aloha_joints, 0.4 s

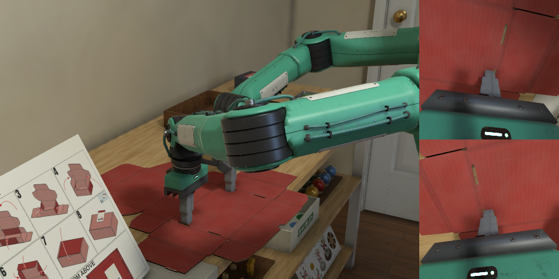R joints 82 2 -101 78 -96 77 -97, 565 105 15, 0 0 -100, 9 100 0, 0. L joints 84 52 -103 98 83 -73 43, 586 306 15, 0 0 -100, 9 100 0, 0. Torso joints 591. Base. Camera 19 1403 664, 40 -85 -35, -90 -43 2
[1.458, 0.908, -1.793, 1.715, 1.452, -1.273, 0.742, 0.00, 1.427, 0.034, -1.765, 1.369, -1.680, 1.348, -1.693, 0.00, 0.591, 0.000, 0.000, 0.000]

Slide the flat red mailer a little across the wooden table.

[1.467, 0.881, -1.808, 1.694, 1.457, -1.261, 0.748, 0.00, 1.427, 0.046, -1.769, 1.362, -1.684, 1.344, -1.700, 0.00, 0.586, 0.000, 0.000, 0.000]
